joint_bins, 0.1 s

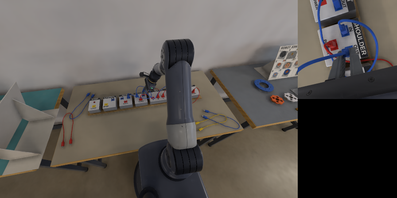R joints 3 53 79 34 55 -115, 562 80 107, 0 46 -89, 100 1 0, 12. Torso joints 574. Base. Head -10 54. Camera 14 141 770, 58 -10 -81, -18 -98 0

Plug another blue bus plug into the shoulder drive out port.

128 128 128 128 128 128 0 128 128 128 128 128 128
